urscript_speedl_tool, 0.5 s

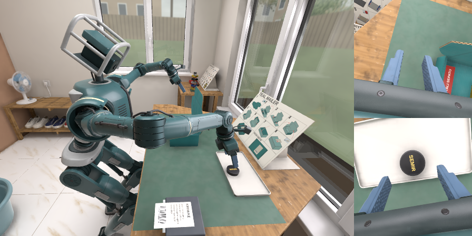R 253 460 550, 35 94 4, 12 -1 -99, 77. L 56 324 1111, 56 83 6, 11 0 -99, 32. Base. Camera 1329, 1 44 90, 100 -3 0

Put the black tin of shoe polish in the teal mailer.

speedl(in_tool([-0.001, -0.003, 0.122, 0.00, 0.00, 0.00]), a=5) # right
rq_move(78) # right
speedl(in_tool([0.000, 0.000, 0.000, 0.00, 0.00, 0.00]), a=5) # left
rq_move(180) # left
set_base([0.000, 0.000, 0.000])
